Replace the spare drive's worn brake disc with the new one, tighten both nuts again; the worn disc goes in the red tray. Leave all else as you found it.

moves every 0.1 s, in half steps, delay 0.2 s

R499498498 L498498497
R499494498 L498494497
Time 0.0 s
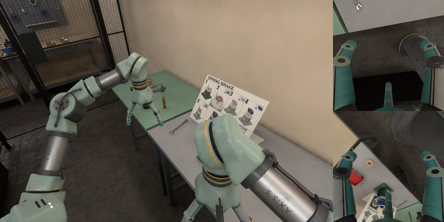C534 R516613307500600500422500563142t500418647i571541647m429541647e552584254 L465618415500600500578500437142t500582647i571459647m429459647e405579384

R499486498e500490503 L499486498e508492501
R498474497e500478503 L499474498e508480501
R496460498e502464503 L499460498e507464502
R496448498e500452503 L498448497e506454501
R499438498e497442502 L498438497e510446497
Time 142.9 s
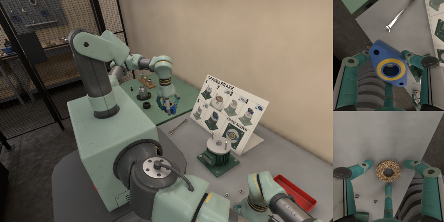C534 R555684329500600500401500483076t500453646i540523647m460523646e561600263 L489635453500600500586500551056t500539647i530483646m470485646e431580493

Rm504498500
Rt500505500i496497500m504498500
Rt500505500i495497500m504498500
Rt500505500m504498500
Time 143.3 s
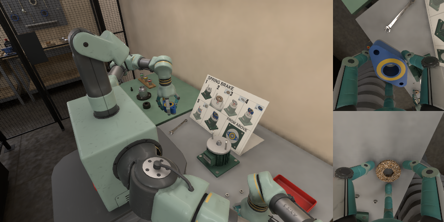C534 R555684329500600501401500483068t500458646i537521647m463521646e561600263 L488635453500600500586500551056t500539647i530483646m470485646e431580493

Rt500505500i495497500m504498500
Rt500505500i495497500m504498500
Rt500505500i495497500m504498500
Rt500499500i499500500m504498500
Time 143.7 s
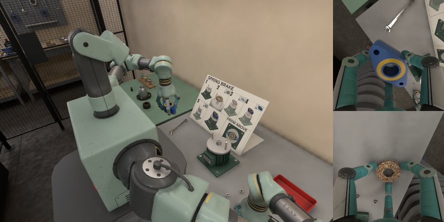C534 R555684329500600501401500483058t500464646i532518647m468519646e561600263 L488635453500600500586500551056t500539647i530483646m470485646e431580493

R498500499t500502500i496498499m502498500
Rt500506498i491495497m507495498
Rt500512497i486492495m512493496
Rt500512496i485491495m514492495
hold
Rt500511497
Rm513493496
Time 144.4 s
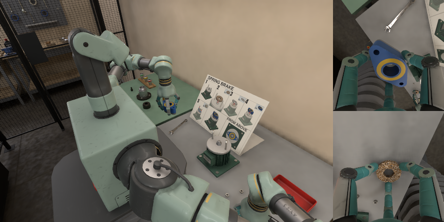C534 R555684329500600501401500483053t500466646i530517646m470517646e561600263 L488635453500600500586500551056t500539647i530483646m470485646e431580493

R499500497
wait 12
R498490499
R498478499
R498454499
R496432502499500497500
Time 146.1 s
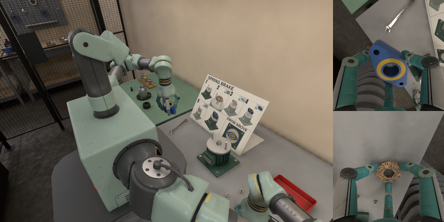C534 R555684329500600501401500483052t500466646i530517646m470517646e561599263 L488635453500600500586500551056t500539647i530483646m470485646e431580493

R493410524499496497500
R490396548498492499500
R487392576500488500500
R485394591499486502500
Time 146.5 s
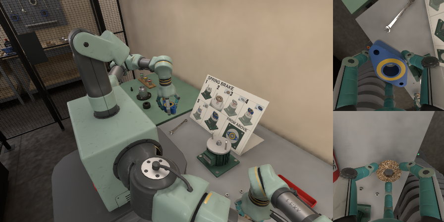C534 R555673331501600500401501483052t500466646i530517646m470517646e563594265 L488635452500600500586500551056t500539647i530483646m470485646e431580493

R483396599500484500500e546444607
R484398602500484500500
R483400602500484500500
R482404604500484500500
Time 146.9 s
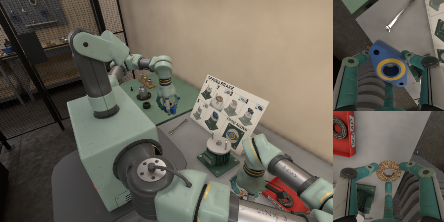C534 R553658344500600500403500476052t500466646i530517646m470517646e568588276 L489635453500600500586500551056t500539647i530483646m470485646e431580493

R480416612500482500500
R479432620500482500500
R479454629502482501500
R480470635502484501500
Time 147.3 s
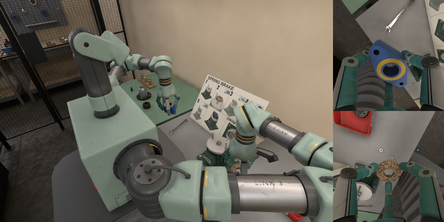C534 R550642362501600500406501467052t500466646i530517646m470517646e573578295 L488635453500600500586500551056t500539647i530483646m470485646e431580493

R479484637502484501500
R479492637500484500500
R481496630502484501500
R483500615503486499500
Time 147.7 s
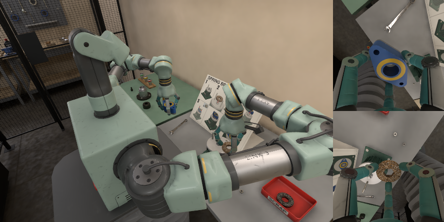C534 R547636387500600500410500456052t500466646i530517646m470517646e572573325 L488635453500600500586500551056t500539647i530483646m470485646e431580493

R489510582503490499500
R491518546
R497516517
hold
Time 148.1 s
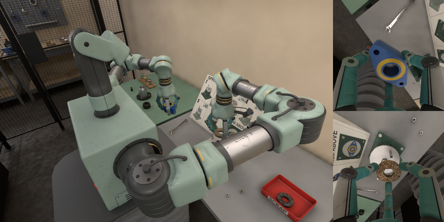C534 R544636405500600500413500450052t500466646i530517646m470517646e568573338 L488635453500600500586500551056t500539647i530483646m470485646e431580493

R499500497
hold
hold
hold
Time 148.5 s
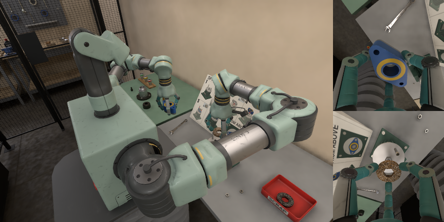C534 R544639408500600500414500449052t500466646i530517646m470517646e567575341 L488635453500600500586500551056t500539647i530483646m470485646e432580493

R500508496503502499500
R501520494503504499500
R502536492503504499500
R500546493
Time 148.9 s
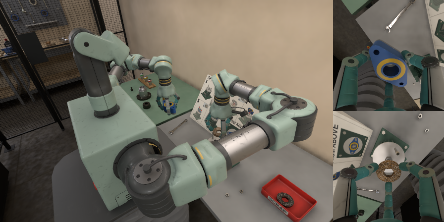C534 R544639408500600501414500449052t500466646i530517646m470517646e567575341 L488635453500600500586500551056t500539647i530483646m470485646e431580493

R499548495
R498544496
R498536496
R499526497
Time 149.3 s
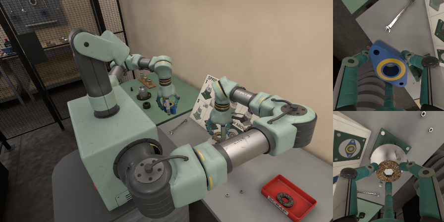C534 R544646407500600502413501451052t500466646i530517646m470517646e568580340 L488635453500600500586500551056t500539647i530483646m470485646e431580493

R498516496
R499506497
hold
hold
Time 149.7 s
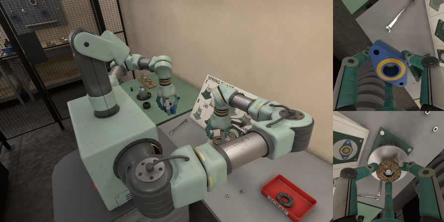C534 R544652407500600501413501451052t500466646i530517646m470517646e568584341 L488635453500600500586500551056t500539647i530483646m470485646e431580493

hold
hold
hold
R499496495
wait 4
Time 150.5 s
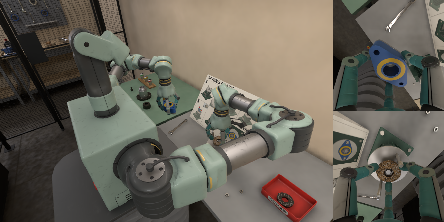C534 R544652407500600502413501451052t500466646i530517646m470517646e568584340 L488635453500600500586500551056t500539647i530483646m470485646e431580493

R499500497
R499504497
R499510497i487491496m513492495
R499512497
R499512495
R499510495
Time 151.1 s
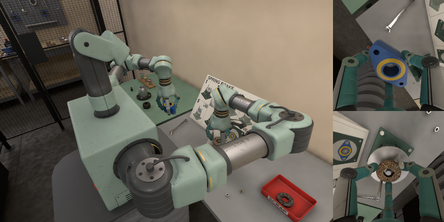C534 R545654407500600502413501451052t500466646i530517646m471517646e568585341 L488635453500600500586500551056t500539647i530483646m470485646e431580493

R499510495
R499510495
hold
R498496496
